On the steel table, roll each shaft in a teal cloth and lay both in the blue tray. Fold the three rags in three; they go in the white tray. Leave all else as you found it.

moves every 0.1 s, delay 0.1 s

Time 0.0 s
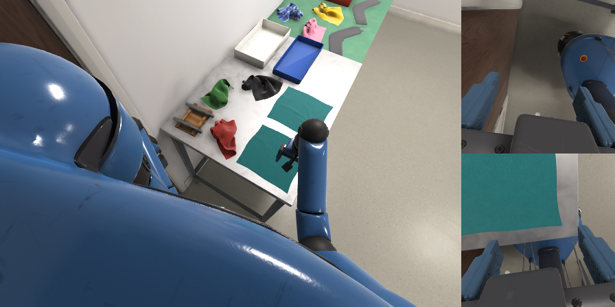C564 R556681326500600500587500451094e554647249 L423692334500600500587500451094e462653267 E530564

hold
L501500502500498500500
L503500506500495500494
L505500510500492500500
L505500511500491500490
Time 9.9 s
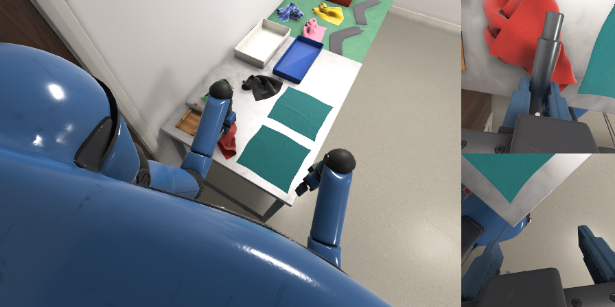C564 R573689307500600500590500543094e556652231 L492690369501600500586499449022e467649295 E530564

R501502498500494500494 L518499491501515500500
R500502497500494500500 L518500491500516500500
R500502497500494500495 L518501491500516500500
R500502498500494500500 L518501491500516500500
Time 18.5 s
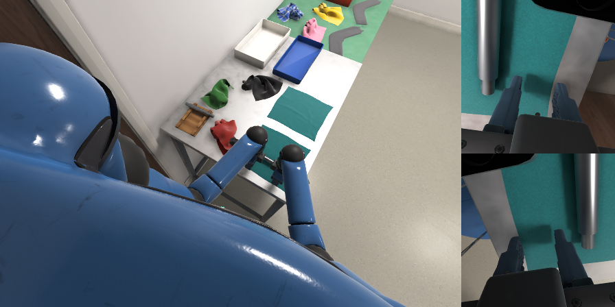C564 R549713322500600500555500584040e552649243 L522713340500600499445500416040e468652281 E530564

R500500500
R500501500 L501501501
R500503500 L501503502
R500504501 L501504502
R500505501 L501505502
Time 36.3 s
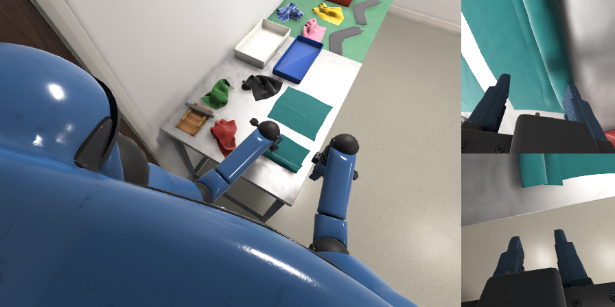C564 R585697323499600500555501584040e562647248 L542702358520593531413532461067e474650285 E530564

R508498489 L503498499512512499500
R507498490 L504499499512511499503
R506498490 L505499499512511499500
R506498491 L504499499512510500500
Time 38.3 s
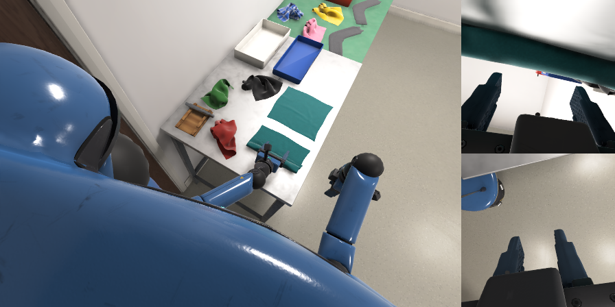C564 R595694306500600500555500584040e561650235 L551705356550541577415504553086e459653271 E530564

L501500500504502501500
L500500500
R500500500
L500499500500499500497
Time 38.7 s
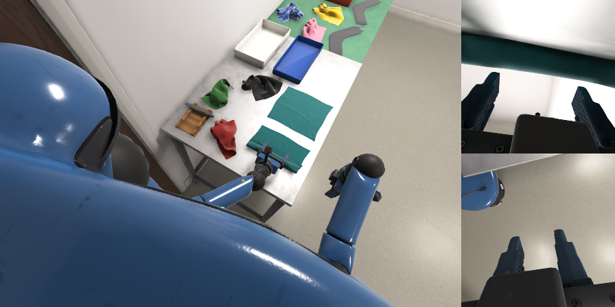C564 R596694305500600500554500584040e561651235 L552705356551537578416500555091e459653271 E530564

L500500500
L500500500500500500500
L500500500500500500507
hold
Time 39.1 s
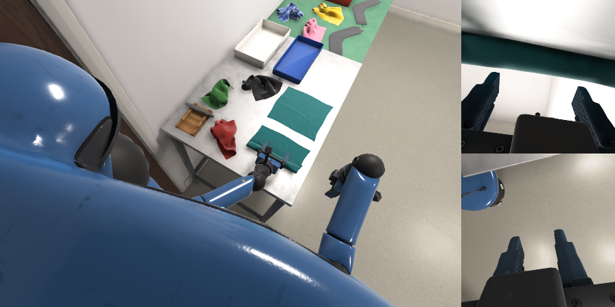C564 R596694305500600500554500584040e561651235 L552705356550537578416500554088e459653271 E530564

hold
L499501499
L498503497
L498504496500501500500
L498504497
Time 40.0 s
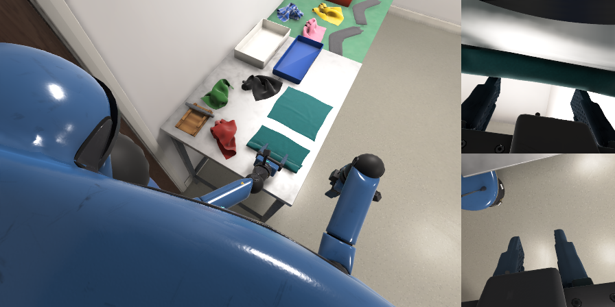C564 R596694305500600500554500584040e561651235 L551707354551537578416500555088e459653271 E530564

hold
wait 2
L500501500
hold
L499501499
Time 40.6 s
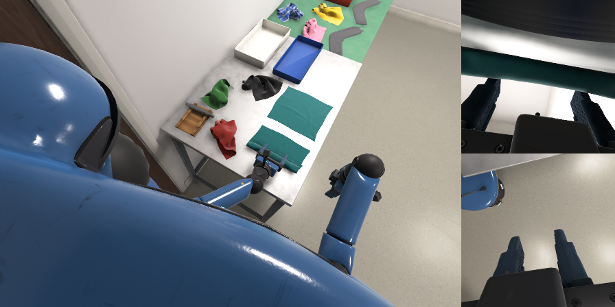C564 R596694305500600500554500584040e561651235 L550708354551537578416500555088e459653271 E530564

hold
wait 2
L500501500
L500502500
hold
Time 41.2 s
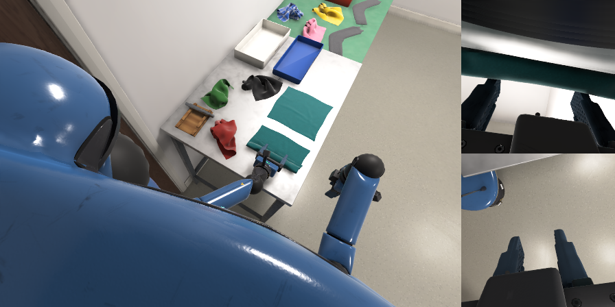C564 R596694305500600500554500584040e561651235 L550708354551537578416500555088e458653271 E530564

L499502499
hold
hold
hold
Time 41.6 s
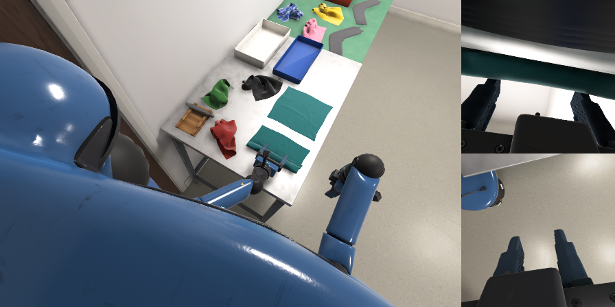C564 R596694306500600500554500584040e561651235 L550708354551537578416500555088e459653271 E530564

hold
L500502501
L501503502
L502503504
L503503505
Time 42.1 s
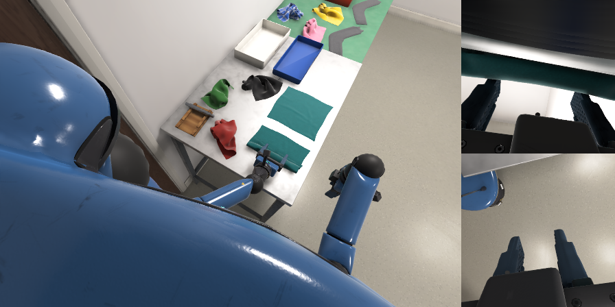C564 R596694306500600500554500584040e561651235 L551708355551537578416500555088e459653271 E530564

L504504506
L504504506
L504504506
L504504507
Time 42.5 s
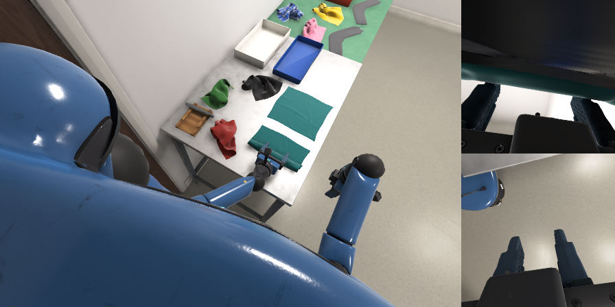C564 R596694305500600500554500584040e561651235 L553709357551537578416500555088e462653273 E530564

L504504507
L505505507499500500500
L505505508
L504505507
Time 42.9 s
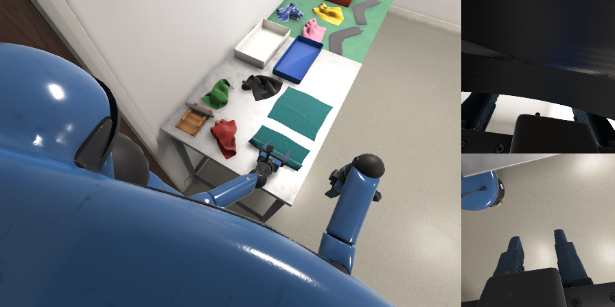C564 R596694306500600500554500584040e561651235 L555710360551537578416500555088e465652275 E530564

L504505507
L504506507
L504505507
L504505507
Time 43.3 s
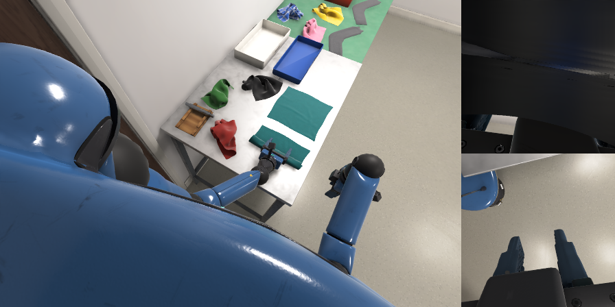C564 R596694306500600500554500584040e561651235 L557711364551537578416500555088e469652278 E530564

L504505507
L503504506
L502504505
L502503504
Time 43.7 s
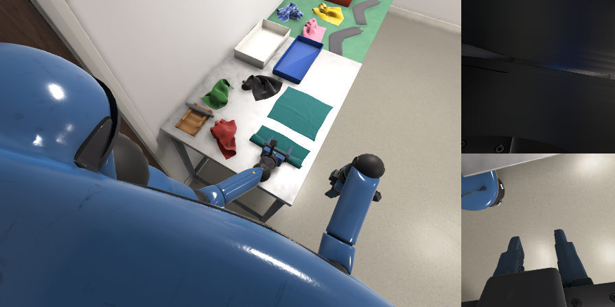C564 R596694306500600500554500584040e561651235 L559712367551538577416500555088e472651281 E530564

L501503502
hold
L499502500
hold
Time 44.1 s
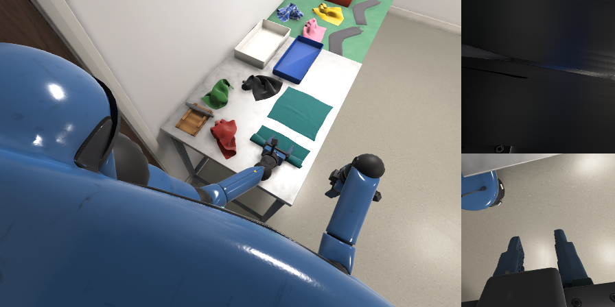C564 R596694306500600500554500584040e561651235 L560712368551538577416500555088e474651282 E530564

hold
hold
L500499500
L499497500
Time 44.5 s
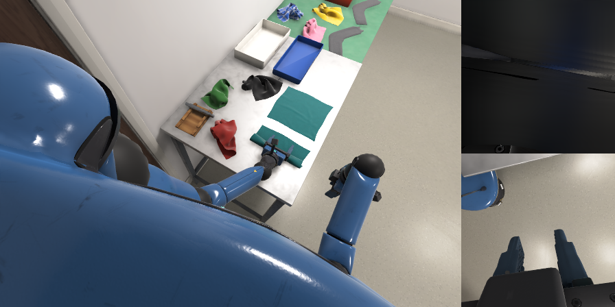C564 R596694306500600500554500584040e561651235 L560712368551538577416500555088e474651282 E530564

L497494497
L495491493
L493490490
L492492488
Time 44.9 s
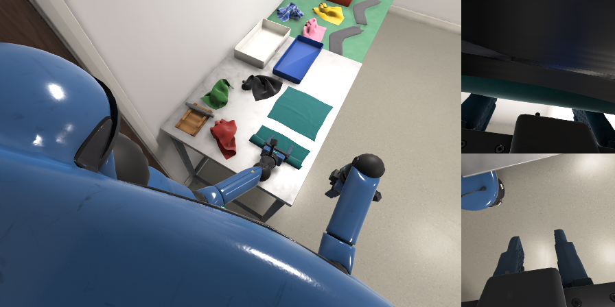C564 R596694305500600500554500584040e561651235 L558710366551538577416500555088e471651279 E530564

L493496488
L494499490
L496502495
L499503498
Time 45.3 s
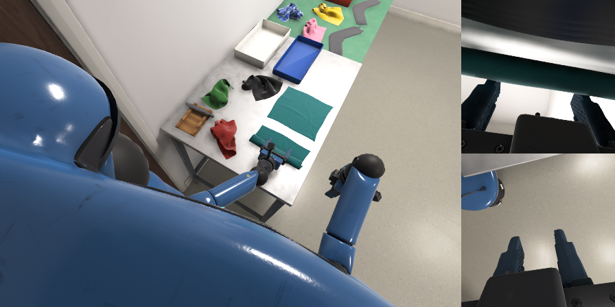C564 R596694306500600500554500584040e561651235 L555708362551538577416500555088e466652276 E530564

hold
hold
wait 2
L499501500
L500502501
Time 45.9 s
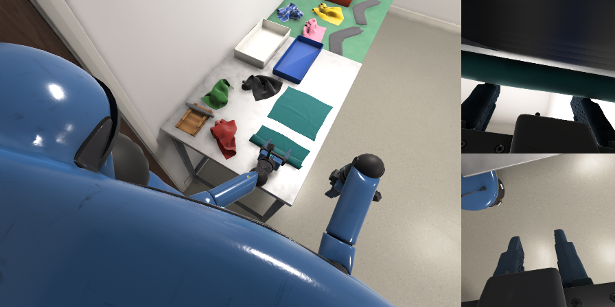C564 R596694305500600500554500584040e561651235 L555709361551538577416500555088e466652275 E530564

L502502503
L503503504
L503504506
L504504507
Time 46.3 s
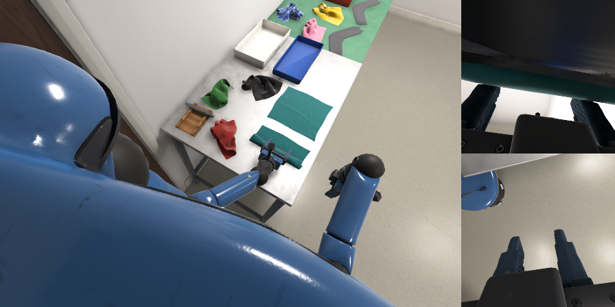C564 R596694306500600500554500584040e561651235 L556710363551537577417500555088e467652277 E530564

L504504507
L504505508
L505505508
L505505508
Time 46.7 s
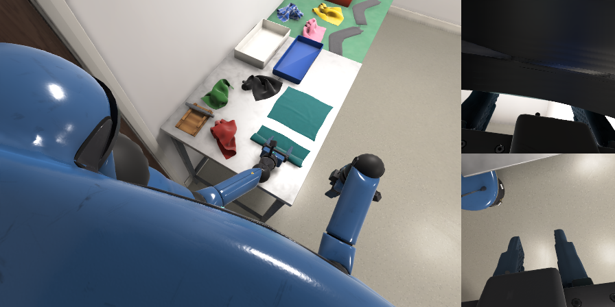C564 R596694306500600500554500584040e561651235 L559710366551537577417500555088e471652279 E530564

L505506508
L505506509
L504506508
L504505508
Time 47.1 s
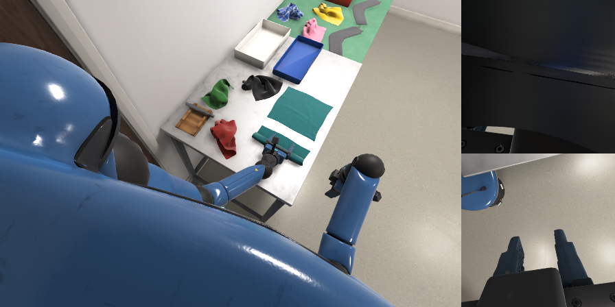C564 R596694306500600500554500584040e561651235 L561711370551537577417500555088e475651283 E530564

L504505508
L503505507
L503505506
L503504506
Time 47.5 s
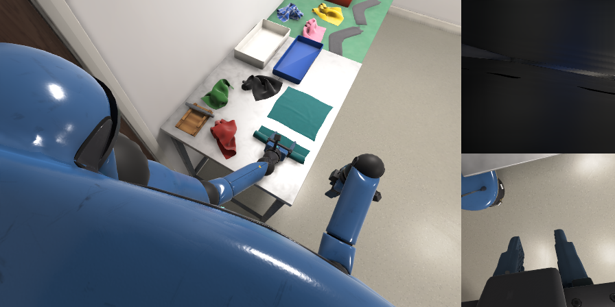C564 R596694306500600500554500584040e561651235 L564712374551537577416500555088e479649287 E530564

L502504505
L501503504
hold
L498502499
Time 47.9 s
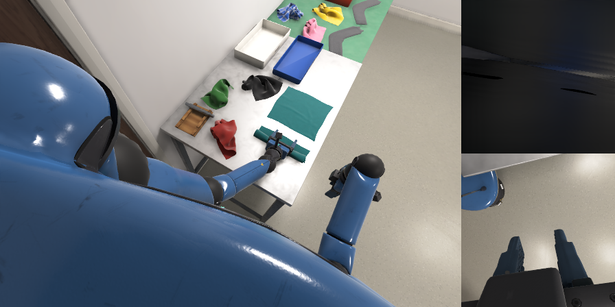C564 R596694306500600500554500584040e561651235 L565713376551538577417500555088e482648289 E530564

hold
hold
hold
L500499500
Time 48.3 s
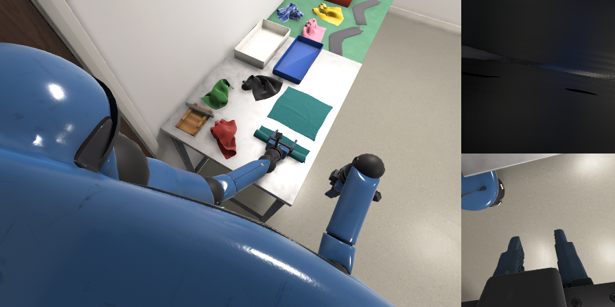C564 R596694306500600500554500584040e562651235 L565713376551538577417500555088e482648289 E530564

L499497499
L496493496
L493490491
L491490487
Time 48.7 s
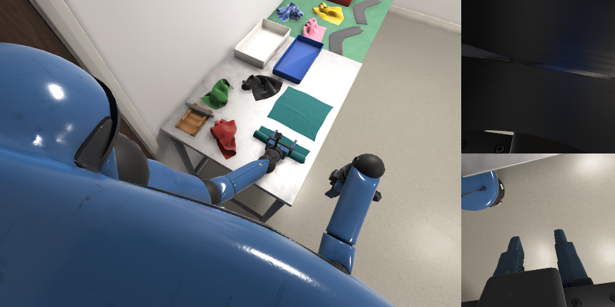C564 R595694305500600500554500584040e561651234 L564711375551538577416500555088e480649287 E530564

L490491486
L491494486
L493497488
L495501493
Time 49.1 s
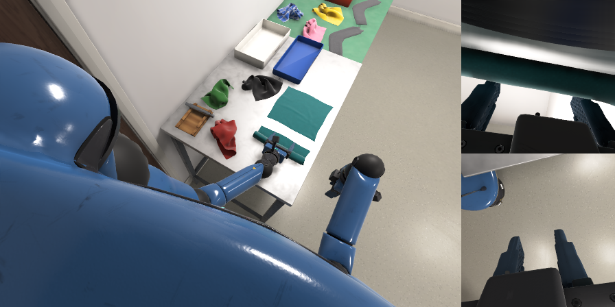C564 R596694306500600500554500584040e561651235 L560708369551538577417500555088e473651281 E530564

L498503498
hold
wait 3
L499501499
L500502499
